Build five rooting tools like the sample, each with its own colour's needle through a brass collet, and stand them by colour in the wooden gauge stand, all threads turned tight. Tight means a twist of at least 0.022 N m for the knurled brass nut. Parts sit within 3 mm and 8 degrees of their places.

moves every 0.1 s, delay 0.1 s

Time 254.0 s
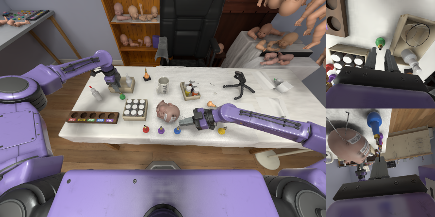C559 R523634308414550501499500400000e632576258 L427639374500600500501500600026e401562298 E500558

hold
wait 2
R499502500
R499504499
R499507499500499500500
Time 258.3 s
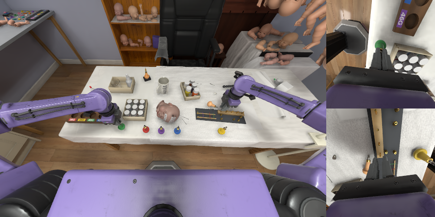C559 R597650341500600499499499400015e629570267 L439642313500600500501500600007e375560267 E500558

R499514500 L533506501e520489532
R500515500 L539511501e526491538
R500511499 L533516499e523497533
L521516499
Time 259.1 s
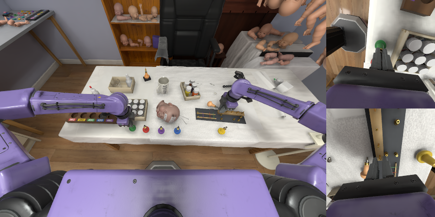C559 R597656341500600500499500400004e628571269 L454648313500600500501500600007e385557283 E500558

hold
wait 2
R500498500
R500491500
R499480500
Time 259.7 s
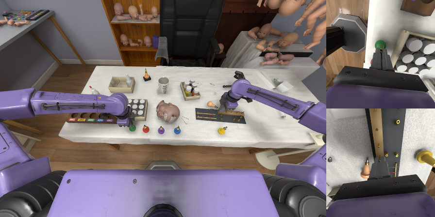C559 R597655341501600500499500400004e628571268 L454648313500600500501500600007e385557283 E500558

R492466497
R482457492
R464458484
R449466478
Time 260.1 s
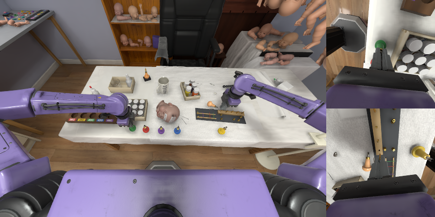C559 R594645340501600501499501400004e629568266 L454648313500600500501500600007e385557283 E500558

R437473473e494490510
R432477470
R429479469499500501500
R429479468
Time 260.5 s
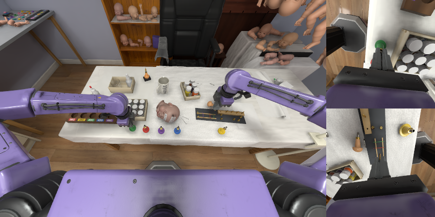C559 R571633330501600501499501400004e626563270 L454648313500600500501500600007e385557283 E500558

R428479468e477478530
R428479468e469475534
R428480469e463474536
R430481469e458473535
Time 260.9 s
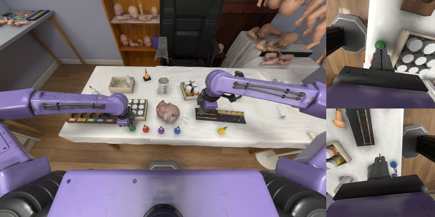C559 R546626319501600500499501400004e616554282 L454648313500600500501500600007e385557283 E500558

R436487471e456478532
R445496475
R462505483
R478511491
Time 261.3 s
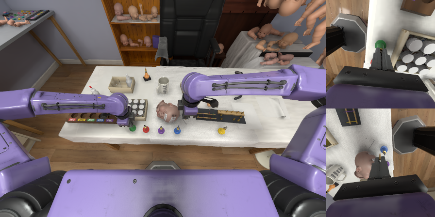C559 R526621310501600500499500400004e605548290 L455648313500600500501500600007e385557283 E500558

R490509496
hold
hold
hold
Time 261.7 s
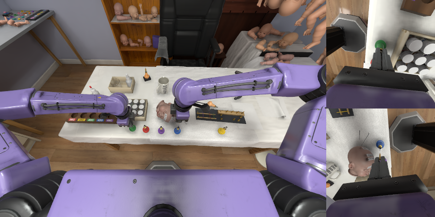C559 R520624308500600500499500400004e600547293 L454648313500600500501500600007e385557283 E500558

R499502500
R498503501
R498503501
hold
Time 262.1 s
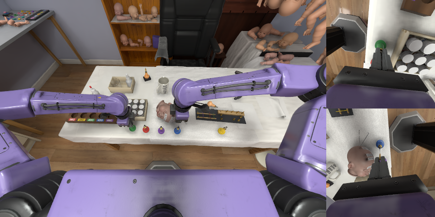C559 R520625308500600500499500400004e600548294 L454648313500600500501500600007e385557282 E500558

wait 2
R500501500
R500502500
R501504500
R501507500
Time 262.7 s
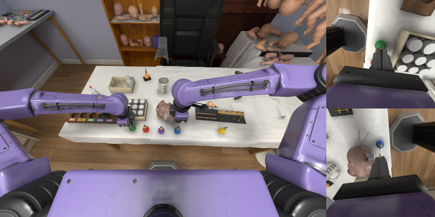C559 R520626308500600500499500400004e599548294 L454648313500600500501500600007e385557282 E500558

R501511500
R501514500
R502518499e501512504
R502520499e501514505
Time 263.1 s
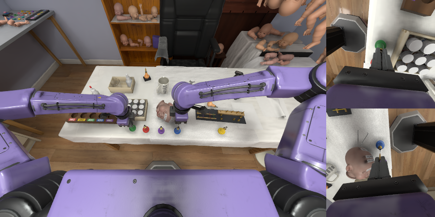C559 R520631308500600500499500400004e599550295 L454648313500600500501500600007e385557282 E500558

R502520499
R501516500
R500511500
hold
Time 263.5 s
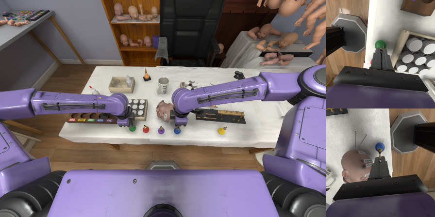C559 R521637308500600500499500400004e599554297 L454649313500600500501500600007e385557283 E500558

hold
hold
R501500500
hold
R501501500
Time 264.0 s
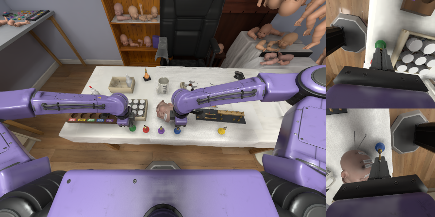C559 R521637308500600500499500400004e599554297 L454649313500600500501500600007e385557283 E500558

R500502500
R500504500
R500505500
hold
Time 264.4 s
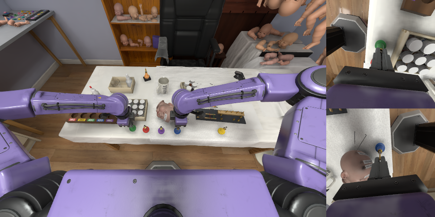C559 R521638308500600500499500400004e599555297 L454649313500600500501500600007e385557283 E500558

hold
hold
R501501500
R501498500
R501497500
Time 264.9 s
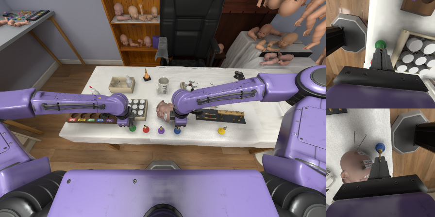C559 R521638308500600500499500400004e599554297 L454649313500600500501500600007e385557283 E500558

R501497500
R501500500
R501503500
R500505500
